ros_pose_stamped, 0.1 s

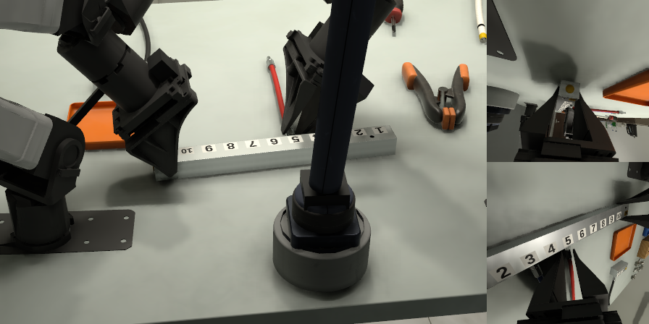R 221 7 22, -6 56 -82, -12 82 57, 19. L 166 167 18, 9 -61 -79, 99 13 1, 30. Camera -638 103 578, 82 -3 -58, -4 -100 -1
right_pose: {position: {x: 0.2215, y: 0.0072, z: 0.0222}, orientation: {x: 0.069, y: -0.953, z: -0.296, w: 0.012}}
right_gripper: {position: 0.0189}
left_pose: {position: {x: 0.1657, y: 0.1673, z: 0.0176}, orientation: {x: 0.624, y: 0.709, z: -0.212, w: 0.250}}
left_gripper: {position: 0.0299}

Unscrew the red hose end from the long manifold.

right_pose: {position: {x: 0.2232, y: 0.0106, z: 0.0232}, orientation: {x: 0.071, y: -0.983, z: -0.169, w: 0.003}}
right_gripper: {position: 0.0251}
left_pose: {position: {x: 0.1656, y: 0.1675, z: 0.0176}, orientation: {x: 0.624, y: 0.709, z: -0.212, w: 0.250}}
left_gripper: {position: 0.0199}
